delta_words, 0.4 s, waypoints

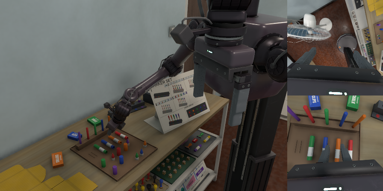R -181 763 1117, -37 85 38, 51 -15 84, 31. L 136 230 428, 0 100 0, -34 0 94, 110. Base. Camera 1647, -1 44 90, 100 1 0

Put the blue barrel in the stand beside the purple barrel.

R right 4 down 21 near 50 tipnear 3 cw 9 tipleft 10 L left 1 near 1 tipaway 0 B500500500
